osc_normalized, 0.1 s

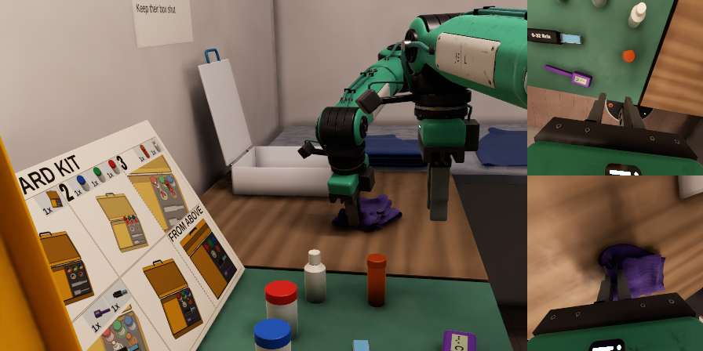R 533 -13 842, -6 -30 -95, -16 -94 31, 9. L 377 290 982, 0 0 -100, 10 -99 0, 35. Base. Camera 376 978 1223, 32 -91 -28, -95 -31 -6

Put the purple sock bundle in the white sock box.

[-0.001, -0.006, 0.040, 0.031, -0.009, -0.001, 0.91, 0.000, 0.000, 0.000, 0.000, 0.000, 0.000, 0.37, 0.000, 0.000, 0.000]
